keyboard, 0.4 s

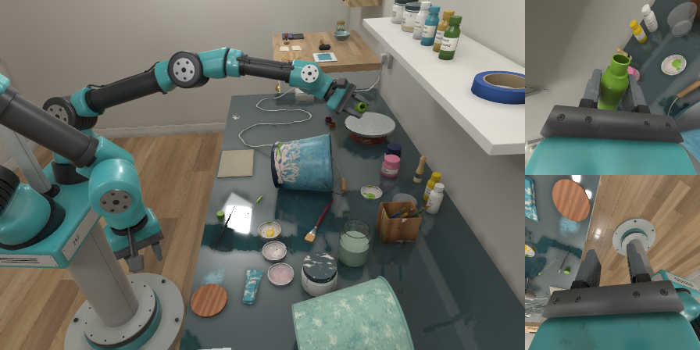R -286 548 462, 0 100 0, -84 0 -55, 43. L 283 478 964, 84 43 -35, -54 74 -41, 34. Camera 1490, -4 60 80, 100 6 0

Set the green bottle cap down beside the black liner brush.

R> a16 r14 s48 e7 L> x5
